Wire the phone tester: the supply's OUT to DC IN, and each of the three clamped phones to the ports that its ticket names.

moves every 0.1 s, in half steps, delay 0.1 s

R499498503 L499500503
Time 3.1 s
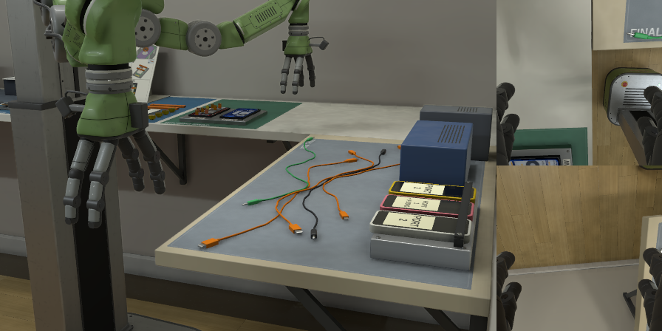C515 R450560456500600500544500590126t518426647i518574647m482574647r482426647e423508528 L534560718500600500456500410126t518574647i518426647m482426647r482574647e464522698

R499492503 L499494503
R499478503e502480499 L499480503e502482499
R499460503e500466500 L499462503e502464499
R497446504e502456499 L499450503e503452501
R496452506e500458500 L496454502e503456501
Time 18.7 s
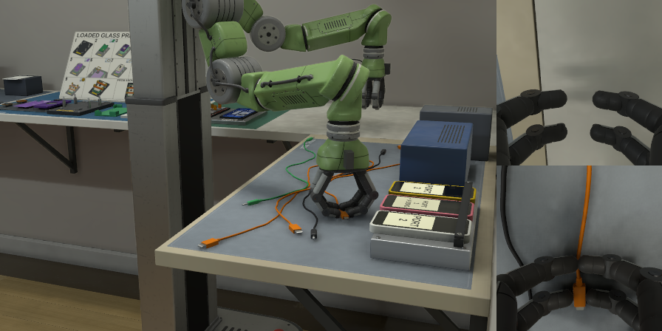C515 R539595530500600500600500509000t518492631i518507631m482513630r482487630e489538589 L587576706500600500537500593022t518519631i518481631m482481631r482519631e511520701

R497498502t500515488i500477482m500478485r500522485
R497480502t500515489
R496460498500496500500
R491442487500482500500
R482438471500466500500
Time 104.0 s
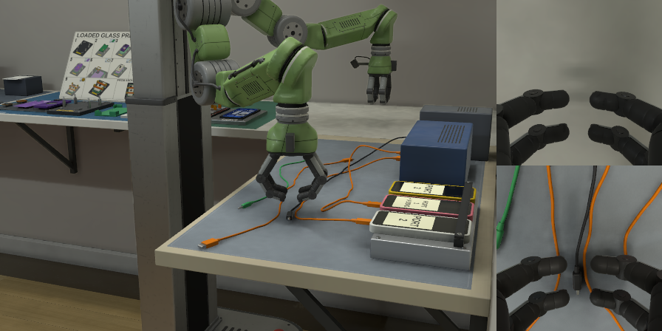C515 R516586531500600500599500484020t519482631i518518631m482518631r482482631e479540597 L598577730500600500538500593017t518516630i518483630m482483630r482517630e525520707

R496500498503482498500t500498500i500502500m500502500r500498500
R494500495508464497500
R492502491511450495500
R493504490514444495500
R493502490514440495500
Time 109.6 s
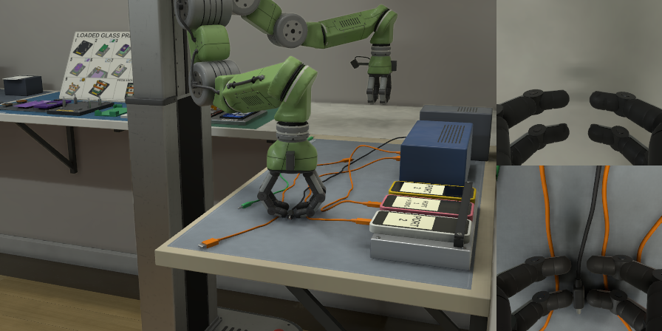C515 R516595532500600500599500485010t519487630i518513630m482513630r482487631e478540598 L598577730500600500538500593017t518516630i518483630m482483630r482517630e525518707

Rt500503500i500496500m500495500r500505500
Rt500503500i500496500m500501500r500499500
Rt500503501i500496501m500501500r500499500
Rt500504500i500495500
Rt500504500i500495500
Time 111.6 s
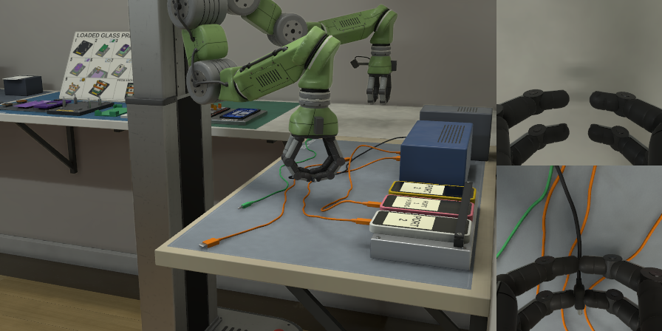C515 R530583555496600499598504518000t519494630i518507630m482511630r482489630e477540605 L598577730500600500538500593017t518516630i518483630m482483630r482517630e525518707

R559498600501458502500
R559498600501460502500
R559498600499460503500
R559498600499458503500
R561498599499458503500
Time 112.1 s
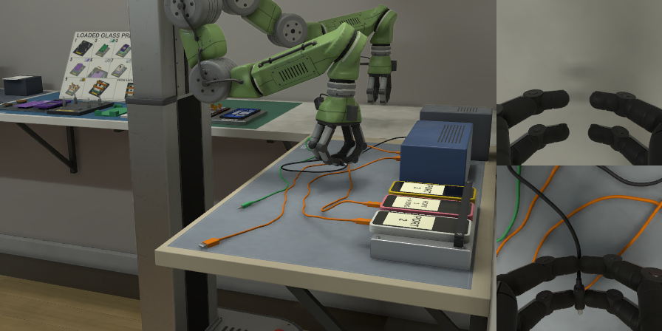C515 R545583581493600495585509552000t519494630i518507631m482511630r482489630e479540607 L598577730500600500538500593017t518516630i518483630m482483630r482517630e525518707

R561496599501460502500
R561498599501460502500
R559498600498458501500
R559498600498458501500
R561496599498458501500
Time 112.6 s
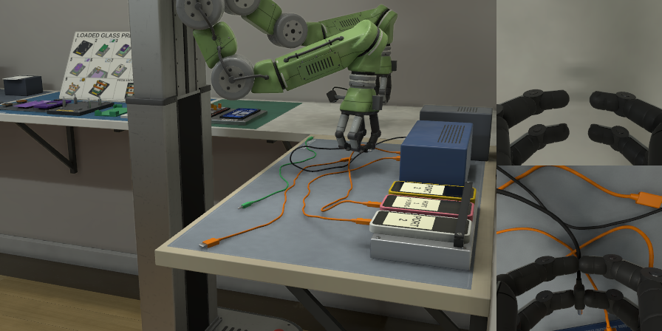C515 R562582609493599490557512581000t519494630i518507631m482511630r482489630e490538611 L598577730500600500538500593017t518516630i518483630m482483630r482517630e525518707

R563498595498460501500
R571508572500466500500
R578518546500474500500
R571520515
R553516493
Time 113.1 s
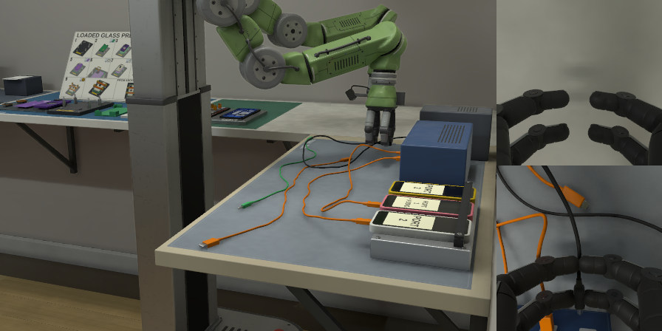C515 R579585622493599487537515592000t519494630i518507631m482511630r482489630e507532617 L598577730500600500538500593017t518516630i518483630m482483630r482517630e525518707

R527508486
hold
R498498497501498497500
hold
hold
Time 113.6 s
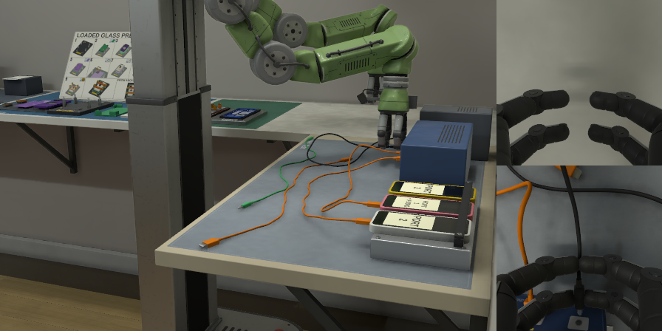C515 R583586621495599487537514592000t519494630i518507631m482511630r482489630e510531617 L598577730500600500538500593017t518516630i518483630m482483630r482517630e525518706

hold
hold
R498500497
hold
R495498496
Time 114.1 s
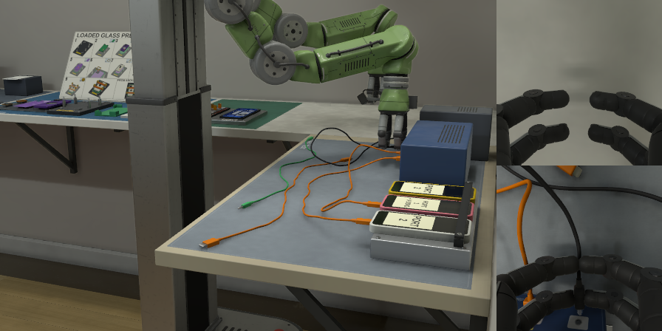C515 R583586621495599487537514592000t519494630i518507631m482511630r482489630e510531616 L598577730500600500538500593017t518516630i518483630m482483630r482517630e525518707

R496498498
hold
hold
hold
R505498497
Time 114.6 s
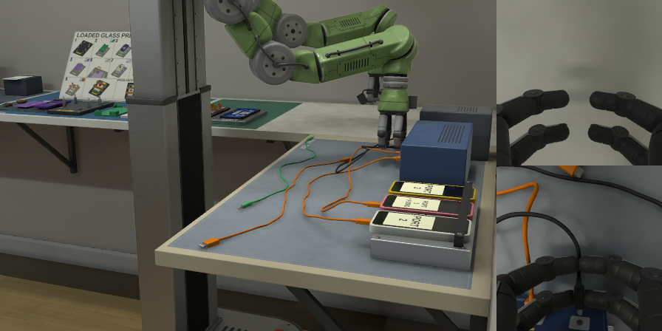C515 R583586620495599487537514592000t519494630i518507631m482511630r482489630e510531616 L598577730500600500538500593017t518516630i518483630m482483630r482517630e525518707

R510496493
R512498492
R508500494
R508502494
R507502495
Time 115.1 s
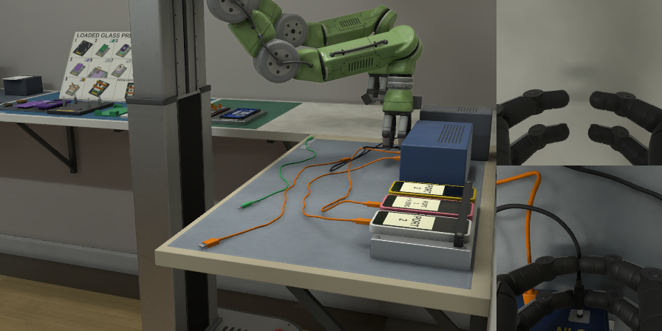C515 R586587619495599487536514592000t519494630i518507631m482511630r482489630e513530616 L598577730500600500538500593017t518516630i518483630m482483630r482517630e525518707

R503502498
hold
hold
hold
R507496495
R512496492
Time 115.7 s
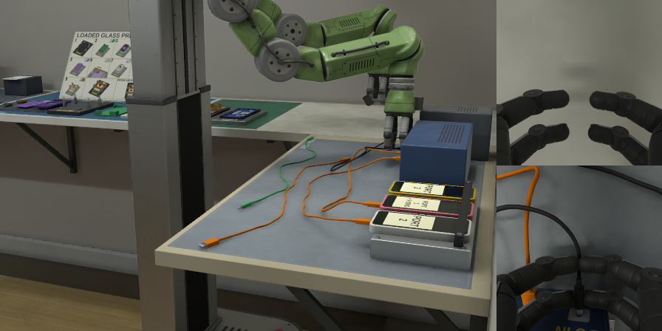C515 R586587619495599487537514592000t519494630i518507631m482511630r482489630e513530616 L598577730500600500538500593017t518516630i518483630m482483630r482517630e525518707

R516494491
R519494489
R524496489
R525496487
R521496488
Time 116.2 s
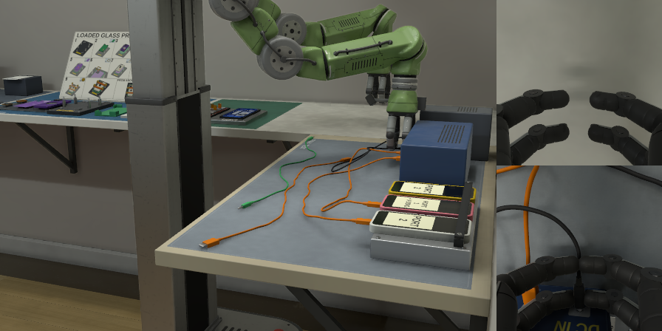C515 R588587618494599488537514592000t519494630i518507631m482511629r482489630e516528616 L597577731500600500538500593017t518516630i518483630m482483630r482517630e525518707

R518496490
R512496492
R507496495
R501498497
R497498499m500479486
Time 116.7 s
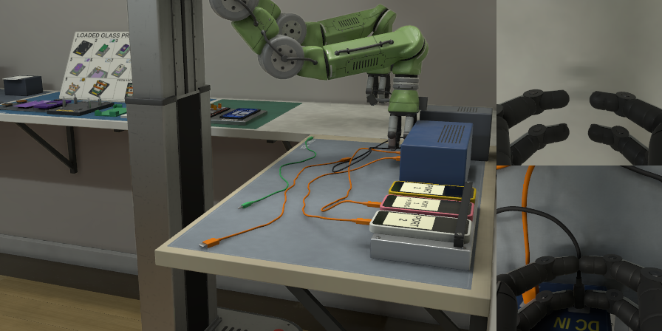C515 R588587618495599487537514592000t519494630i518507631m482511630r482489630e515529616 L598577730500600500538500593017t518516630i518483630m482483630r482517630e525518707

hold
R497498499
hold
hold
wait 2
Rt500513490i500480485m500481487r500520487
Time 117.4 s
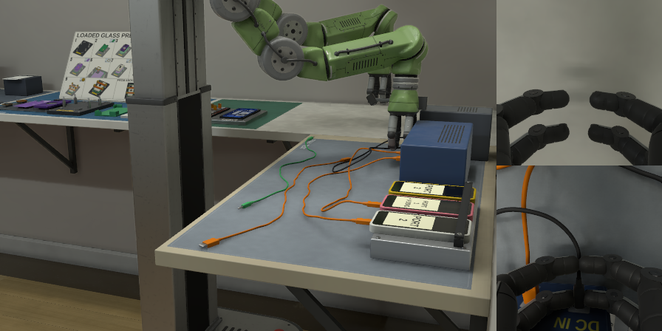C515 R588587618495599487537514592000t519493630i518507631m482511630r482489630e515529616 L598577730500600500538500593017t518516630i518483630m482483630r482517630e525518706

R499498498t500504495i500491492m500490494r500511493
Rt500493499i500505498m500502499r500499499
Rt500490500i500510500m500506501r500495501
Rt500489501i500511501m500507501r500494501
Rt500494501m500506501r500494501
Ri500503501m500502501r500497501
Rr500499500
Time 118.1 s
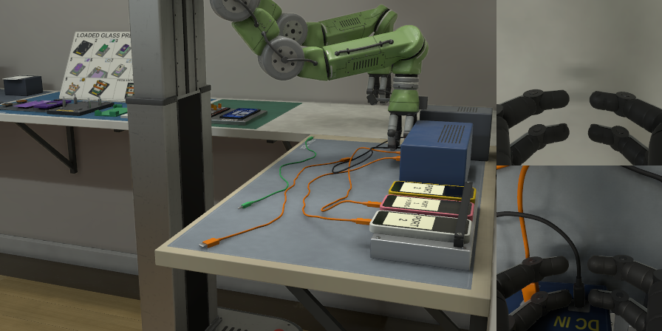C515 R588587618495599487537514592019t519482630i518517631m482517631r482482631e515529616 L598577730500600500538500593017t518516630i518483630m482483630r482517630e525518707

Rt500501500m500499500r500501500
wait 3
R496488501
R491470504502500499500
R471460510508502497500
R436466517515502494500
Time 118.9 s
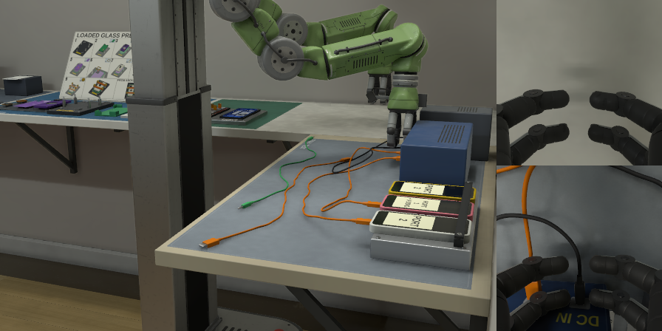C515 R587583619496599488537513592018t519483630i518517631m482517631r482483631e513530616 L598577730500600500538500593017t518516630i518483630m482483630r482517630e525518707

R413480504517508493500t500496500i500504500m500504500r500496500
R403490475515520494500
R408498444511532498500
R420504422504540499500
R429508410501542502500
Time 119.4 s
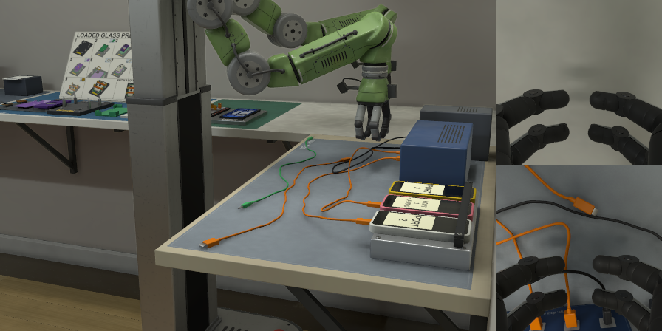C515 R566579614500600500552499586025t519480630i518521631m482520631r482480631e490538610 L598577730500600500538500593017t518516630i518483630m482483630r482517630e525518707

R433508405499542503500
R431506407498544501500
R430506408498544501500
R427508407498542501500
R430508408498542501500
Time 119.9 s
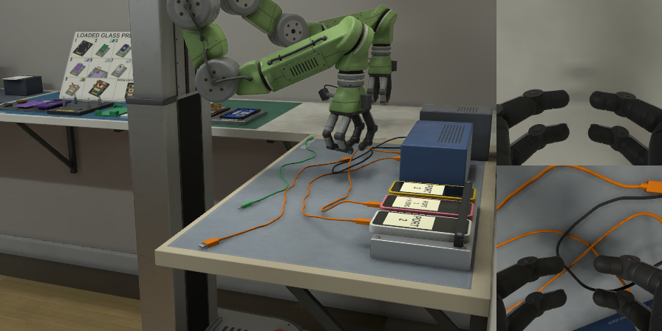C515 R548581588500600501582499558025t519479630i518521631m482521631r482479631e476540609 L598577730500600500538500593017t518516630i518483630m482483630r482517630e525518707

R431508407498542501500
R431506407499544503500
R430506408499544503500
R430506408498542501500
R430508408497542502500
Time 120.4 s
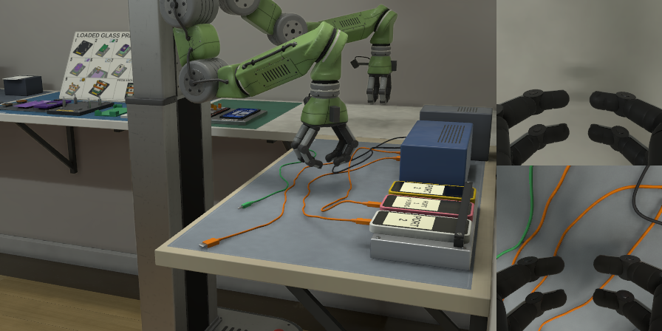C515 R532582567500600502596499527025t519479630i518521631m482521631r482479631e472540610 L598577730500600500538500593017t518516630i518483630m482483630r482517630e525518707

R428506406497544502500
R431506407498544501500
R431506407498542501500
R431506407498542501500
R430506408498542501500
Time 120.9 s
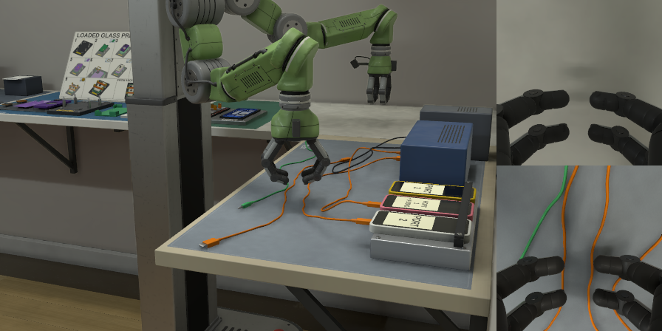C515 R515584543500600501600500490025t519479630i518521631m482521631r482479631e474540604 L598577730500600500538500593017t518516630i518483630m482483630r482517630e525518707

R430506408498544501500
R428506406497544502500
R430506408499542503500
R430506408499542503500
R431504409498542501500
